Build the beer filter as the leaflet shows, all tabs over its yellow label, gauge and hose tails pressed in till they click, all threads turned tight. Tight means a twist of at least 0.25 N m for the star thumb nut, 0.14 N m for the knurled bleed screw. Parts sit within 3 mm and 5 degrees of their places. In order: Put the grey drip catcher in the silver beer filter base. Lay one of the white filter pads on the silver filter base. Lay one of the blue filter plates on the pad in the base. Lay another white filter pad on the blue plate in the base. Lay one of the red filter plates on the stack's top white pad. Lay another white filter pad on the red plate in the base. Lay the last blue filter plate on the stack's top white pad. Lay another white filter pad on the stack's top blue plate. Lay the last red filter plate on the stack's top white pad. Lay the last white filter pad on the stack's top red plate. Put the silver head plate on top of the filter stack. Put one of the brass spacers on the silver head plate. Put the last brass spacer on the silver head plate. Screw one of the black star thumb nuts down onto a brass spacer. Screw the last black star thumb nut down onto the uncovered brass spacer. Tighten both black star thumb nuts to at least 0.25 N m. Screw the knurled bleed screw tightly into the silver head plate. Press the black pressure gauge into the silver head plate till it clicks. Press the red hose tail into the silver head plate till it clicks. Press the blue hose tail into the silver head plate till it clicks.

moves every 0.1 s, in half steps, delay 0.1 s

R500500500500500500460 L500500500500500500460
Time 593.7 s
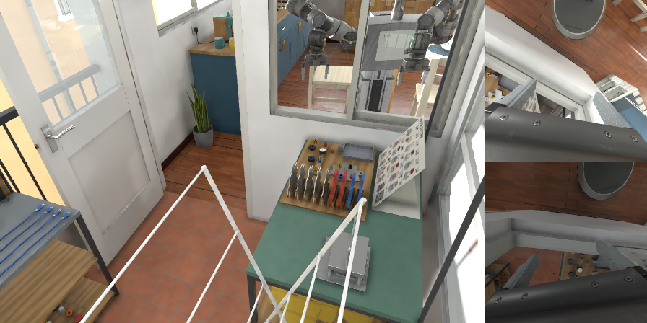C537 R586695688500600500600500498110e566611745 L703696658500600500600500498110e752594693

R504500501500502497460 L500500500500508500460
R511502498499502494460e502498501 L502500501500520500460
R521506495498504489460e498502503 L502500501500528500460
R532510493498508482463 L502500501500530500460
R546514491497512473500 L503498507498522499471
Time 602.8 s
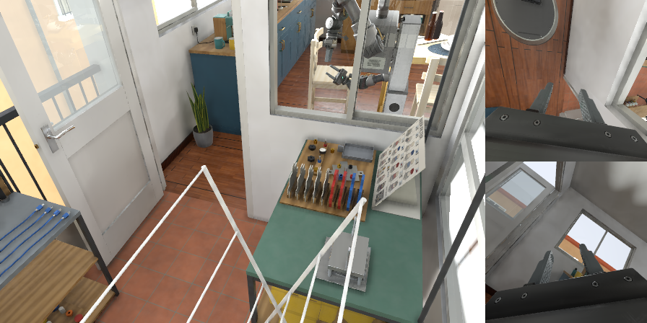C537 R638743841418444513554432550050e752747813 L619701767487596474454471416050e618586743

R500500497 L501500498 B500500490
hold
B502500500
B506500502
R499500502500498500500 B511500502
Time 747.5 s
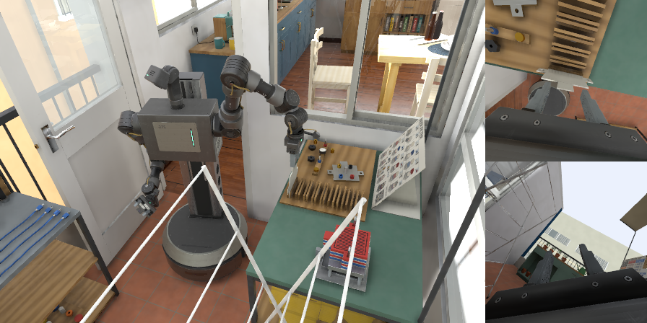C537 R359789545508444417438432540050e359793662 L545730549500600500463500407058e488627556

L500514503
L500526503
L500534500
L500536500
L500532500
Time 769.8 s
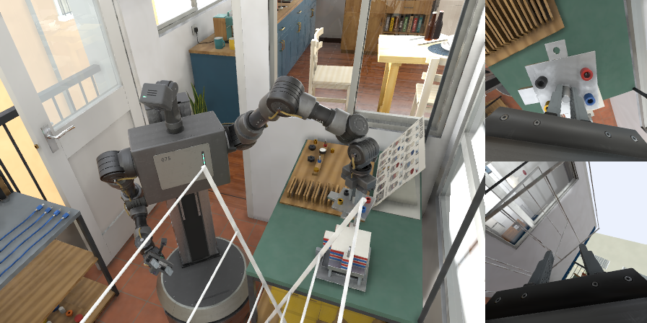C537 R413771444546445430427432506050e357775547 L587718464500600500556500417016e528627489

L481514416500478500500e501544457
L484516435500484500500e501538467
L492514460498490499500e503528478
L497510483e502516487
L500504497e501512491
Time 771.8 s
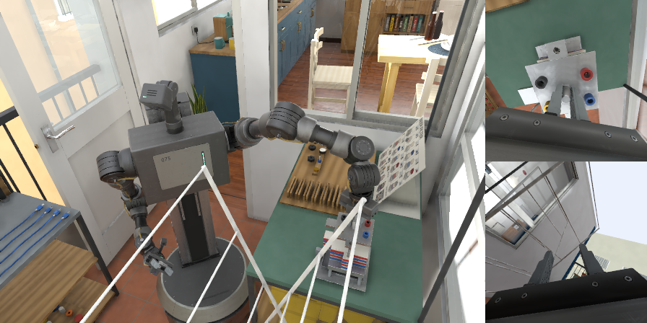C537 R413771444546444430427432506050e357775547 L583723446500600500568500427016e528637479

L499500502
L499500502
L499502502
L499504502
L498510499
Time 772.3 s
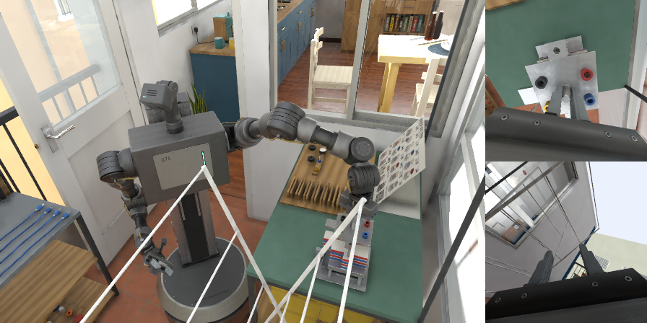C537 R413771444546444430427432506050e357775547 L583725446500600500569500428016e528638479

L498518499
L499528502
L499534502
L499534502
L498528499
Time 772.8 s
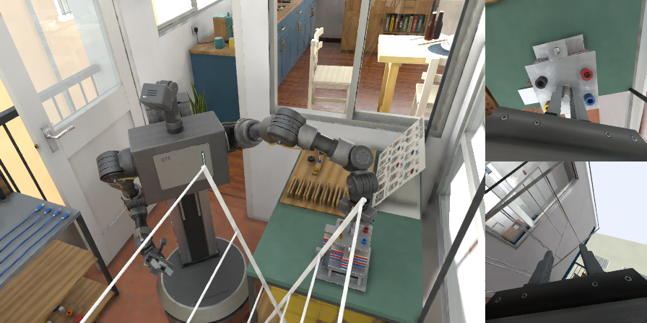C537 R413771444546444430427432506050e357775547 L583732446500600500569500428016e528642477

L497518500
L499508502
hold
L499496502
hold
hold
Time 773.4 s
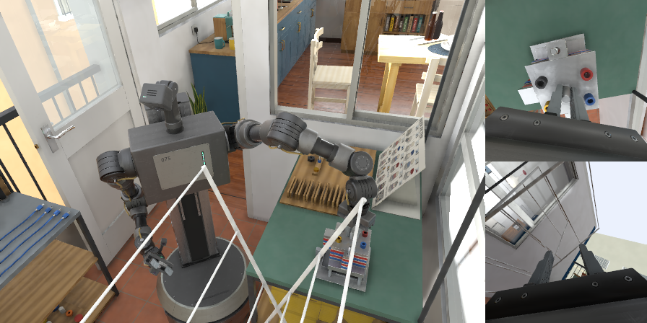C537 R413771444546444430427432506050e357775547 L583737446500600500569500428016e529644475

L497500500500500500524
hold
hold
L500500500
hold
hold
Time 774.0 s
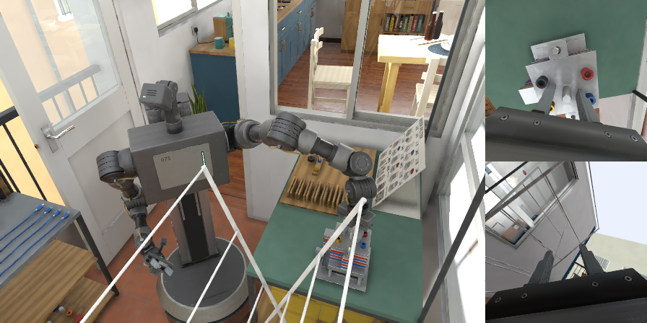C537 R413771444546444431427432506050e357775547 L583736446500600500569500428040e529644475

L500494500
L500482500
L500462503
L501442506
L502432518500502500503
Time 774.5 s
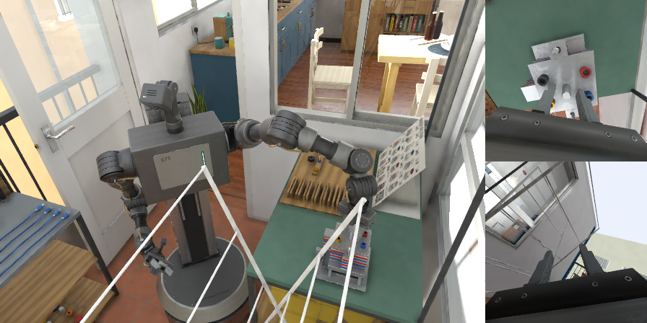C537 R413771444546444430427432506050e357775547 L583731447500600500569500428040e528640477

L504434537500506500500
L506452561500510500500
L509476585502514501500
L513492600502518501500
L514496605500518500500
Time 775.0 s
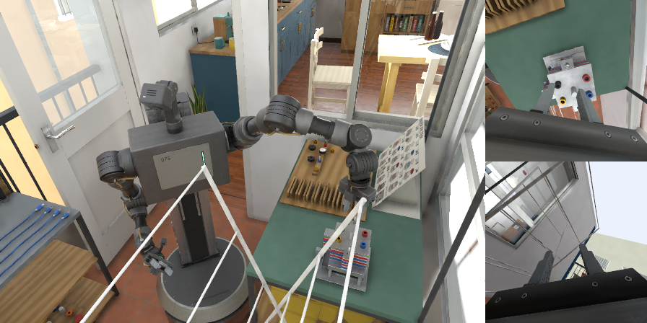C537 R413771444546444431427432506050e357775547 L585719462500600500562500422043e525632483

L513500610500518500500
L512500611501520498500
L512500611503520500500
L513500610502518501500
L516500609502518501500
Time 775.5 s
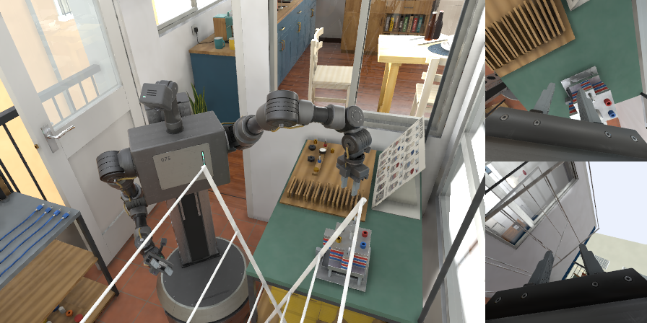C537 R413771444546444431427432506050e357775547 L588718489500600500549500413043e527630485

L515500611500520500500
L513500610500520500500
L512500608503520500500
L513500610503522500500e542496541
L513500610500522500500
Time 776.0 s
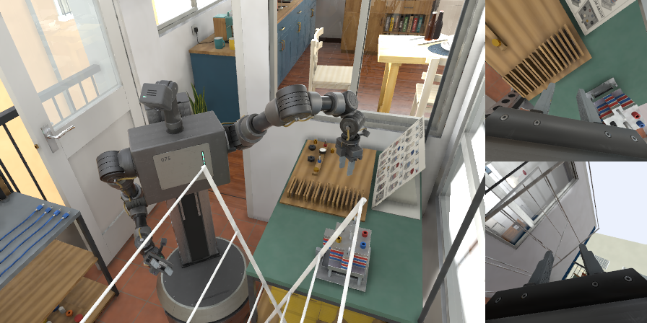C537 R413771444546444431427432506050e357775547 L592718521500600500530500405043e539629496

L513500610500520500500
L513500610503520500500
L513500610503522500500
L512500608500522500500
L512502608500520500500
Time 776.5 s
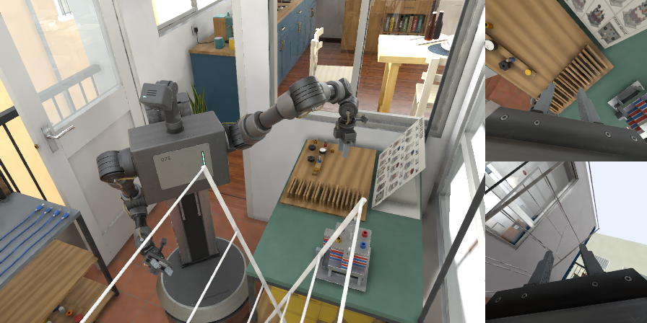C537 R413771444546444431427432506050e357775547 L595718548500600500512500401043e549629508

L513508607500518500500
L514518602500518500500
L513532597503516500500
L512548591503514500500
L511560588500514500500
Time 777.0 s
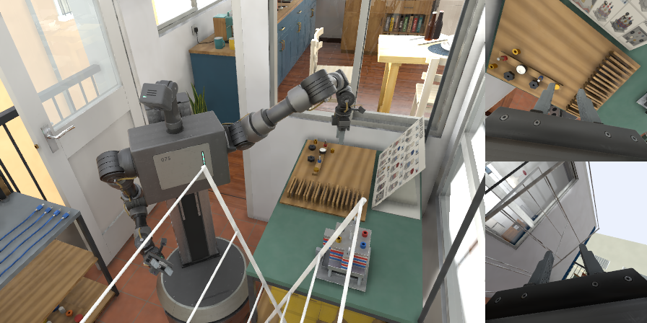C537 R413771444546444431427432506050e357775547 L599724579500600500493500400043e565636532

L511566586500512500500
L510568587501512498500
L509568585501512498500
L510568583501512498500
L509568585501512498500
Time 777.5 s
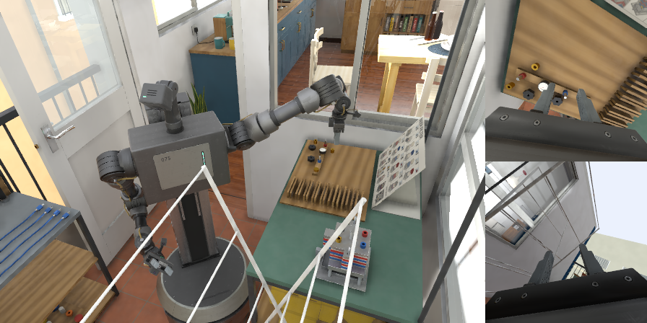C537 R413771444546444431427432506050e357775547 L601740600499600500482500402043e574647549

L510568583500510500500
L508562572500510500500
L507552553501508498500
L505538535
L503520517501502498500e505528513
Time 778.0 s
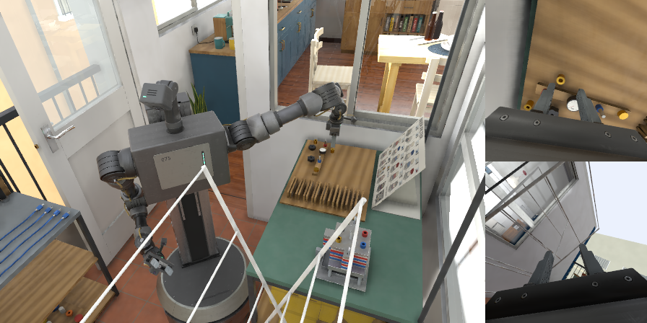C537 R413771444546444431427432506050e357775547 L604758620499600500473499404043e578664569

L501508506e505518503
L500504503
hold
hold
hold
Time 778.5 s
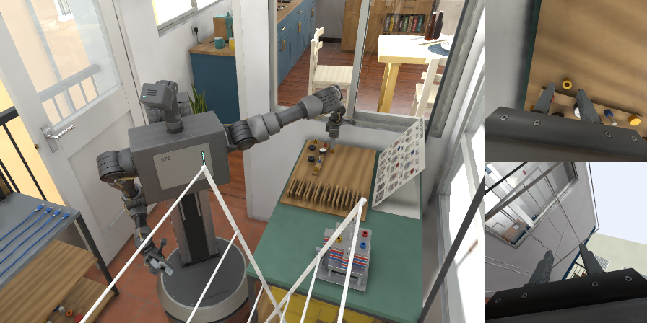C537 R413771444546444431427432506050e357775547 L604761623500600500472500404043e579668571

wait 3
L498504499
L498510499
L501522498
L501532498
L500534500
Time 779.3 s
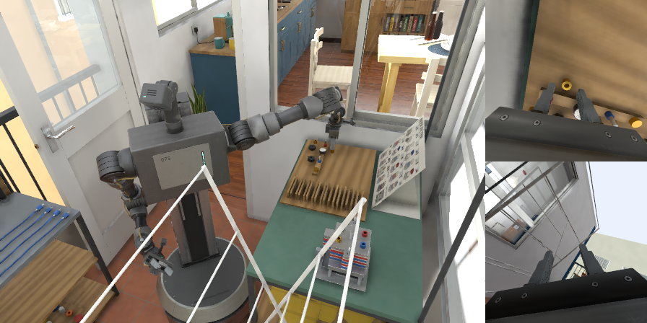C537 R413771444546444431427432506050e357775547 L604763622500600500472500404043e579669571

L500530500
L500522497
L498512499
L500504500
hold
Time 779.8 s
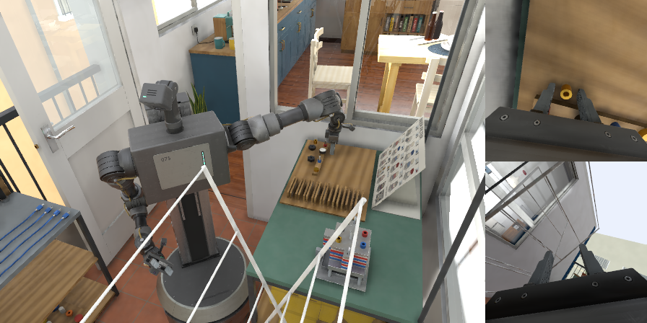C537 R413771444546444431427432506050e357775547 L604770622500600500472500404043e579672572

hold
L498500499500500500460
L498500499500500500460
L500498500500500500461
hold
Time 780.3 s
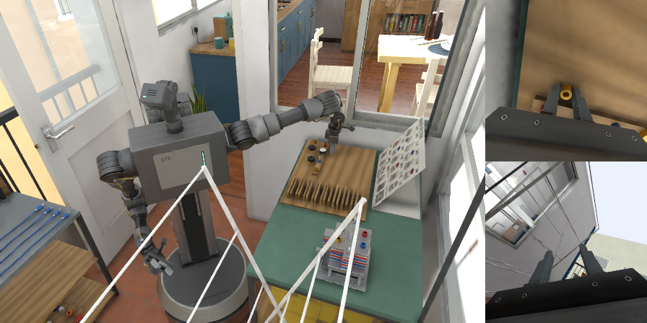C537 R413771444546444431427432506050e357775547 L604770622500600500472500404019e579673572

hold
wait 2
L500492497
L499482492
L496470475
L492462455
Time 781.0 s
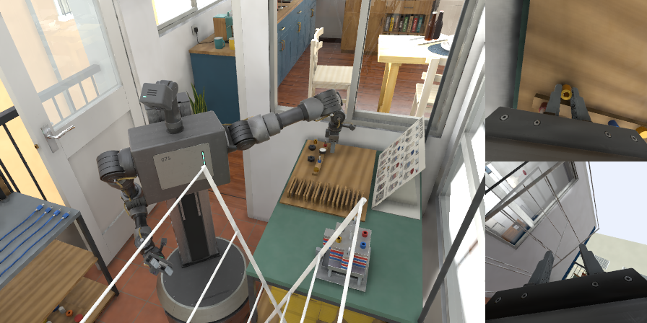C537 R413771444546444431427432506050e357775547 L604768621500600500472500404018e579671571

L489458432
L486460412
L484462401
L485464396
L485464396
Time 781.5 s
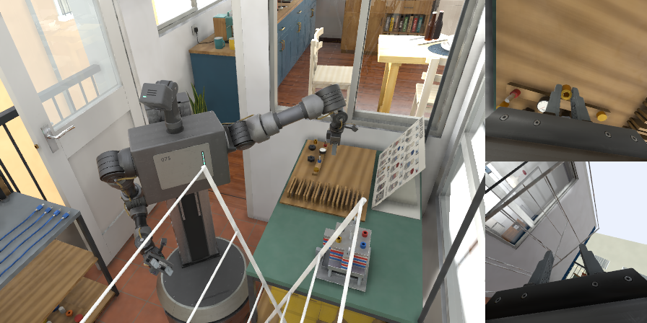C537 R413771444546444430427432506050e357775547 L601758599500600500472500404018e578658552

L485464396
L485464396
L483464395
L485464396e456460420
L485466396e451460424
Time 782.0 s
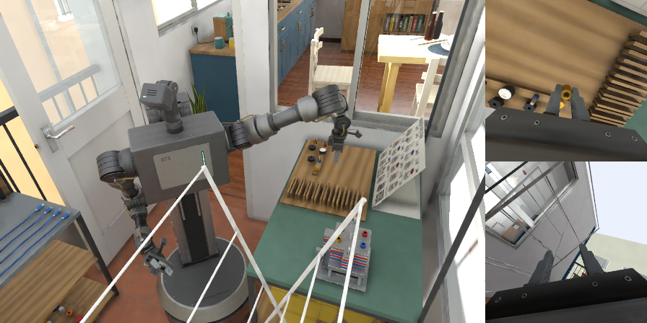C537 R413771444546444430427432506050e357775547 L597748571500600500472500404018e571646527

L484466398
L485466396
L486468395
L485470396
L483470395
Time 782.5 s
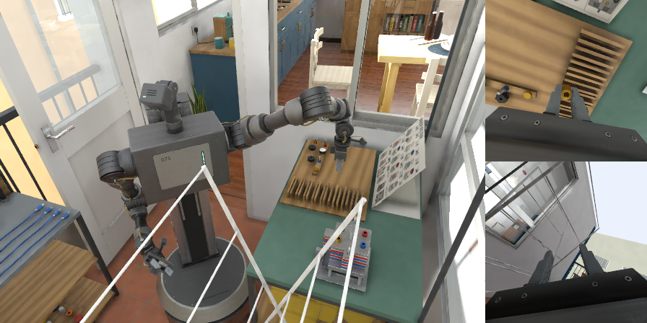C537 R413771444546444430427432506050e357775547 L592739540500600501472500404018e553637502

L483470395
L484468394
L485470396e439480462
L485470396
L485468396
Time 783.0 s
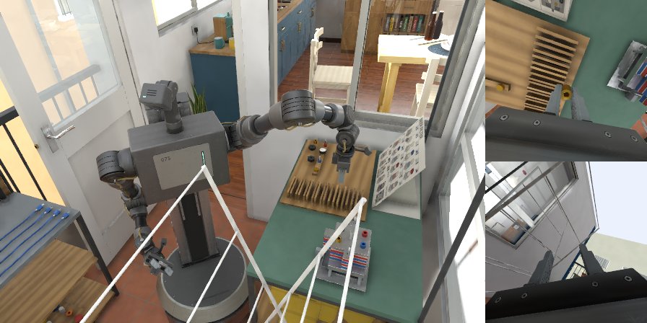C537 R413771444546444430427432506050e357775547 L589731514500600501472500404018e539633491

L485470396
L486470395
L485476396
L485480396
L484486394
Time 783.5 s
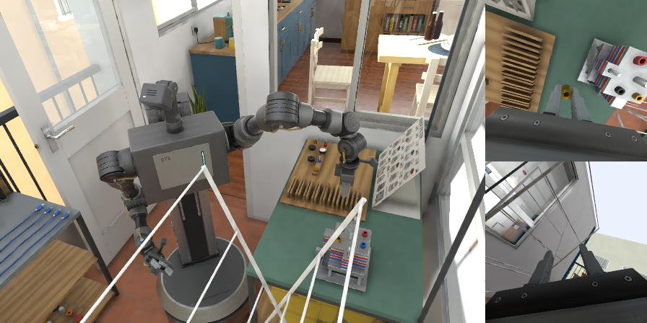C537 R413771444546444430427432506050e357775547 L584723483500600501472501404018e524631483

L484492391e485504490
L484498391e492508490
L485498392e498512489
L484500391
L484500394
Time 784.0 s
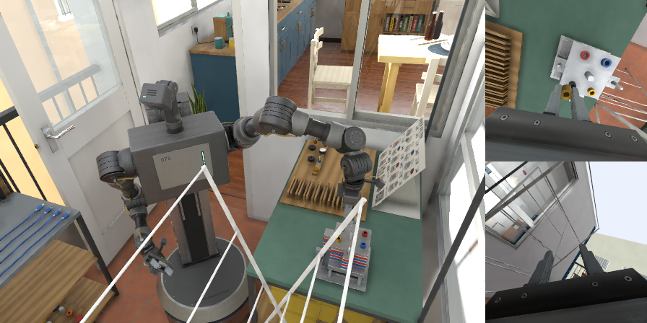C537 R413771444546444430427432506050e357775547 L580722454500600501472501404018e523634479

L485502396e517536480
L487504403e521552473
L490510424e523550477
L492512445e519538487
L496512471e513524492
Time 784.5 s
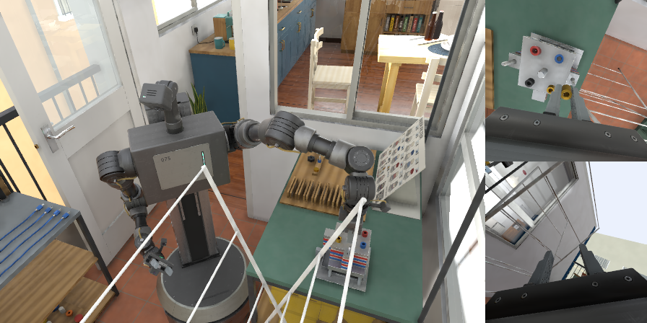C537 R413771444546445430427432506050e357775547 L577724431500600501472501404018e528645474

L500510490e503514495
hold
hold
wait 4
L500502500
L500504500
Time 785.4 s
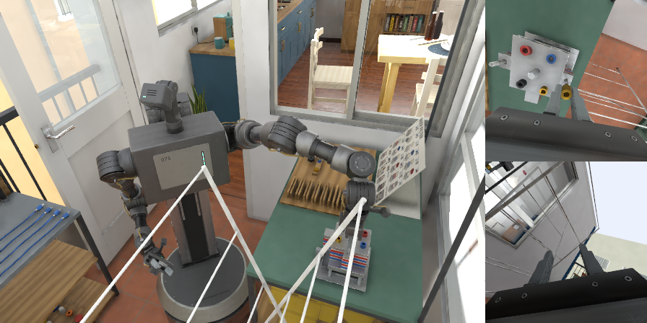C537 R413771444546444431427432506050e357775547 L577725430500600500472500404018e529647473

L500506500
L500506500
L500504500
L500504500
L502510501
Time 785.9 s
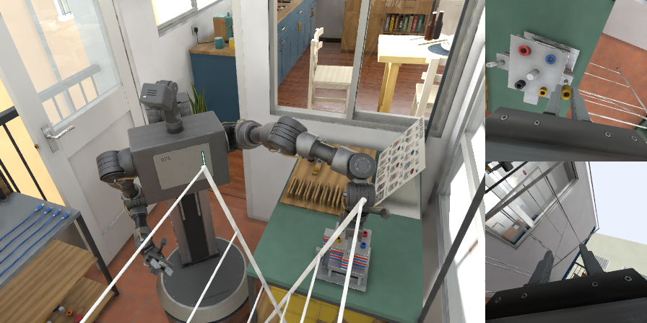C537 R413771444546444430427432506050e357775547 L577727429500600500472500404018e529648473

L502518501
L500526500
L500530500
L500530500
L499526502
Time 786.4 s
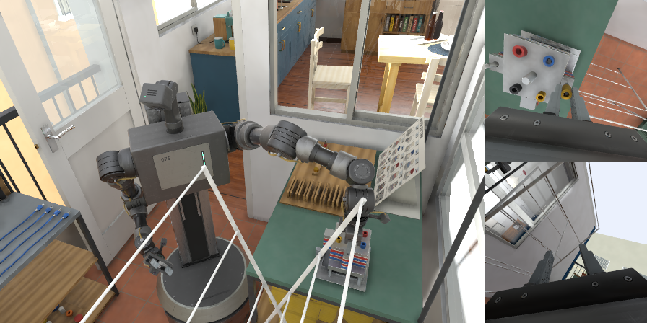C537 R413771444546444430427432506050e357775547 L577732430500600500472500404018e529650471

L499516502
L500508500
hold
hold
hold
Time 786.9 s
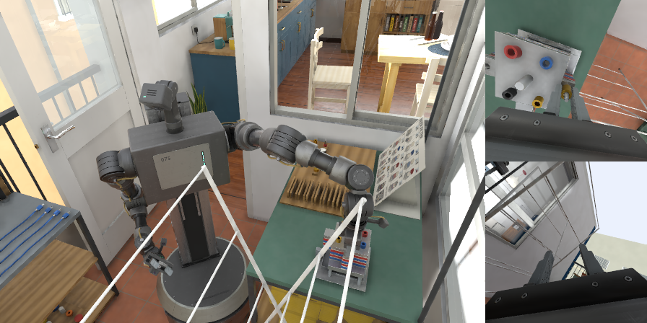C537 R413771444546444430427432506050e357775547 L577736430500600500472500404018e528653470

L500500500500500500524
hold
hold
hold
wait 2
L499494502
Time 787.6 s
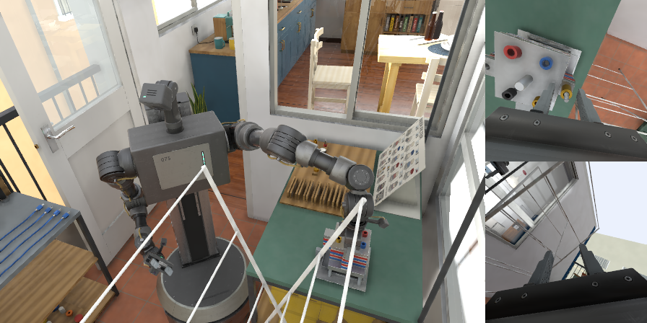C537 R413771444546444431427432506050e357775547 L577736430500600500472500404042e528653470

L499482502
L499462502
L499440502
L500428514500504500500
L502432536502508501500
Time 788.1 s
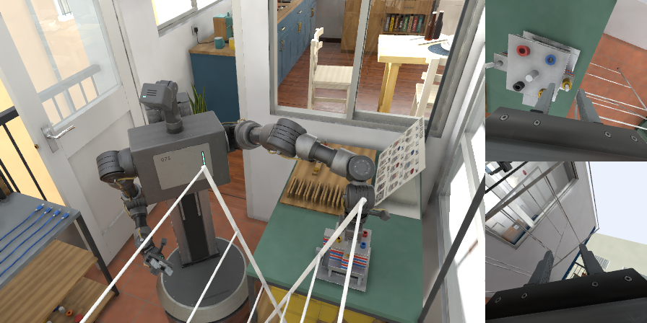C537 R413771444546444431427432506050e357775547 L577727430500600500472500404042e528648472

L501450562502514504500
L502474587502520504500
L504488603504524505500
L503496607504526505500e478472511
L502500612504526505500e482474512
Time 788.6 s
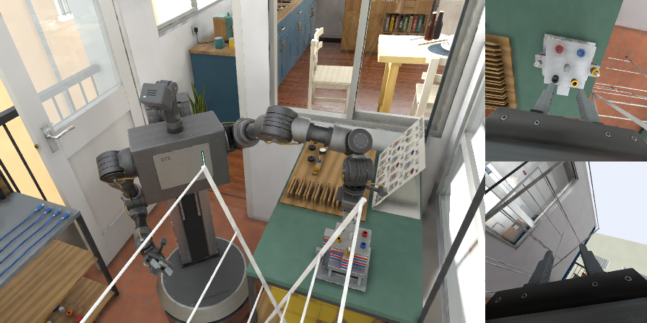C537 R413771444546444431427432506050e357775547 L577717454496600502454500411042e522637477

L503500614505526506500e489478512
L504500616505526506500e497480515
L504502616505526506500e502488511
L504502616505526506500e505498506
L504500616507528505500
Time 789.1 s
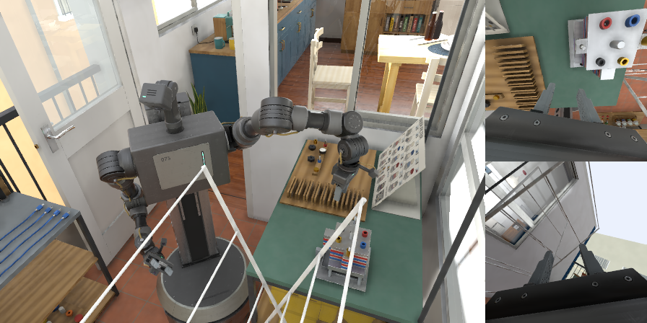C537 R413771444546444431427432506050e357775547 L578717485492599507434500425042e521632480

L506500614507528505500
L504500616507528505500
L504502616508528503500
L506502617508528503500
L506500617508530503500e534512507
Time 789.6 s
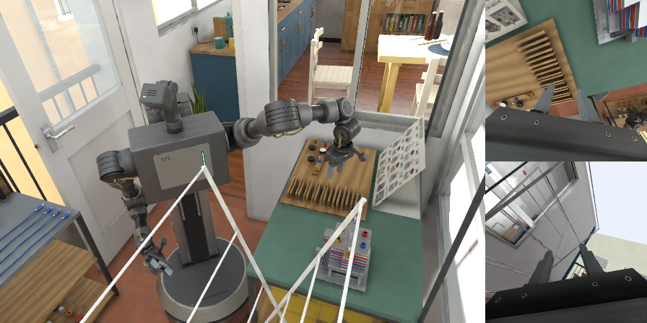C537 R413771444546444431427432506050e357775547 L579717515492599513417500445042e527635481

L506500617510530502500e536514511
L506500617510530502500
L504500616509530501500
L506500617508530503500
L507500615509530504500
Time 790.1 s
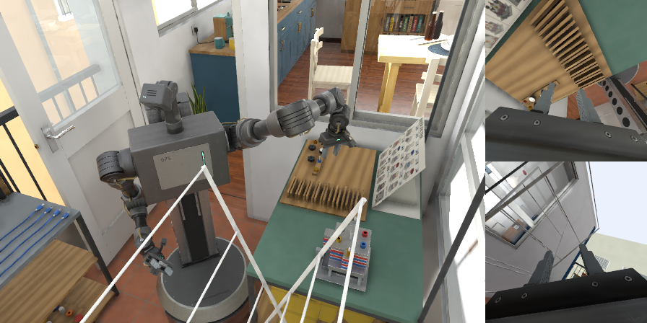C537 R413771444546444431427432506050e357775547 L580717546495597522404501470042e539639486

L506500617510528502500
L506500614509528501500
L506500614509530501500
L506504614509530501500e556504563
L507512612507526500500
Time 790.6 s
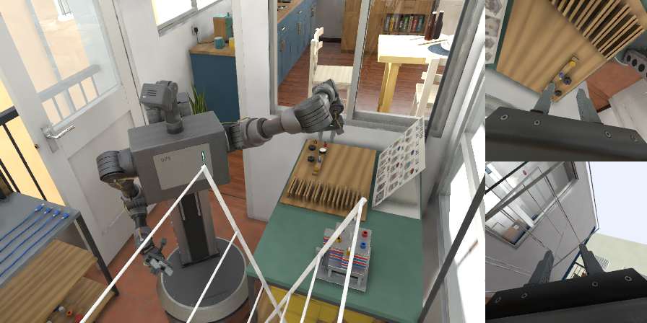C537 R413771444546444431427432506050e357775547 L582718577500596530400501498042e555642500

L507524608507524500500
L506538602507522500500
L507548598506520499500
L505554597506520499500
L505556597506520499500
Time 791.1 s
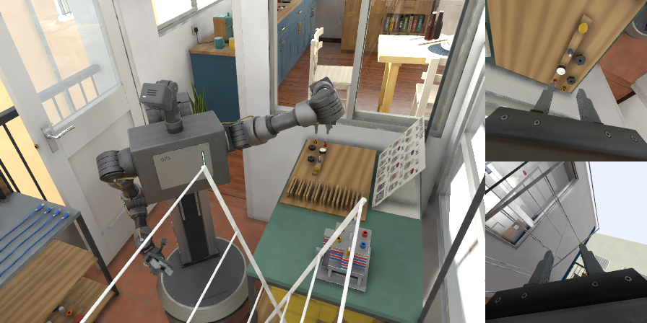C537 R413771444546444431427432506050e357774547 L583728605506594534402500518042e570648521

L507558598504518498500
L508558596504518498500
L505558597505518496500
L507556595505518496500
L507558591504518498500
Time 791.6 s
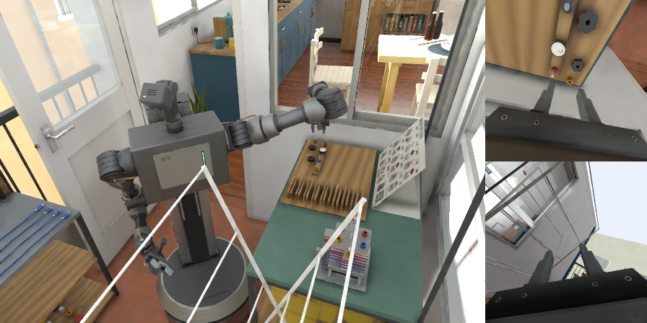C537 R413771444546444431427432506050e357774547 L584742629512593535406500533042e578657543

L507560581504516498500
L506558565504512498500
L503552544504508498500
L503540524
L501526508501502498500
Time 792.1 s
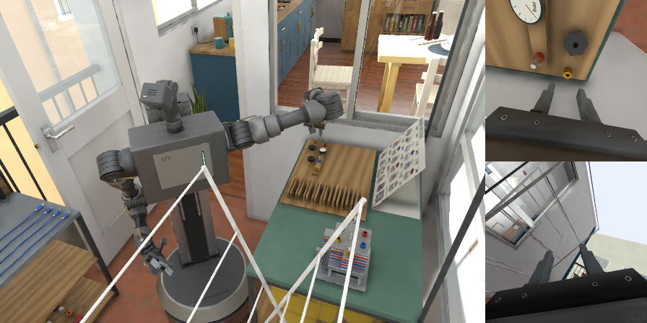C537 R413771444546444431427432506050e357774547 L586758647517592537410499544042e581672565

L503512500
L500506497
hold
L500500500
hold
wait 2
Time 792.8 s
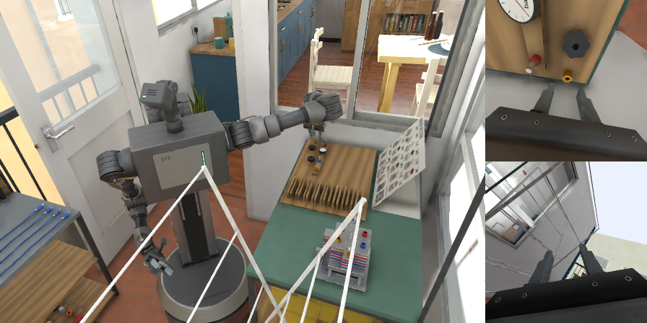C537 R413771444546444431427432506050e357774547 L586760647518591537410500544042e581673565

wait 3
L501500498
hold
L500500500
hold
hold
L500504500
L498510499
L498520499
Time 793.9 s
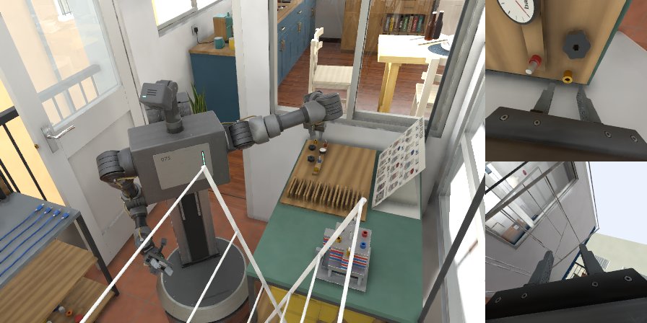C537 R413771444546444431427432506050e357774547 L586761647518591537410500544042e581673565

L500530500
L501534498
L501530498
L498520499
L498512499
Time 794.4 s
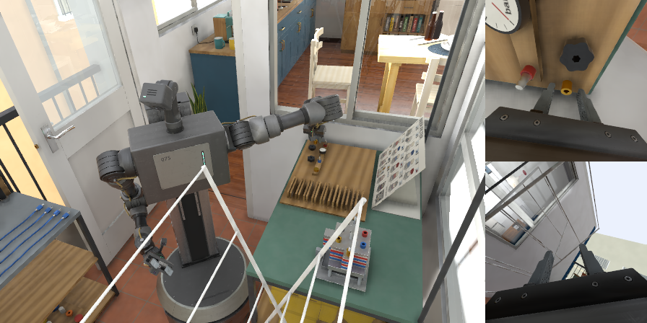C537 R413771444546444431427432506050e357774547 L586769646518591537410500544042e581675567

hold
hold
L500500500500500500460
L500500500500500500460
L500500500500500500460
L500500500500500500465
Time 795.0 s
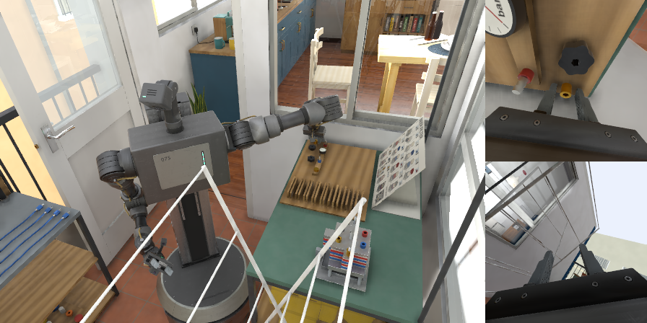C537 R413771444546444431427432506050e357774547 L586769646518591537410500544028e581676567

hold
hold
L501498498
L500490497
L500480493
L499466477e498470479
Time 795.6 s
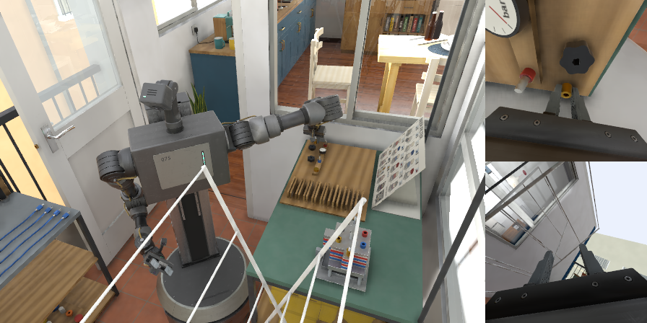C537 R413771444546444431427432506050e357774547 L586768646518591537410500544018e581675567

L500454458
L502446435
L501442418
L501442408
L501444405
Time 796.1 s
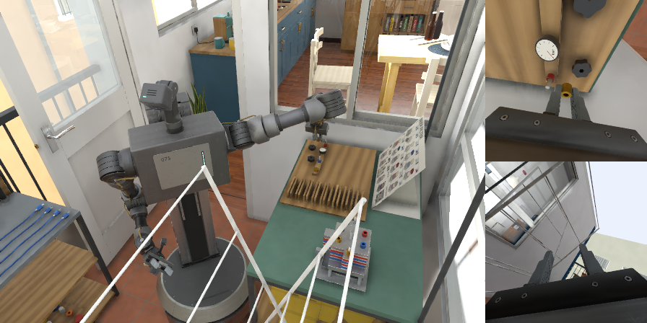C537 R413771444546444430427432506050e357775547 L586755630518591537410500544018e580663553

L502448403
L501452401
L502460396e461460399
L500468395e455466400
L500474395
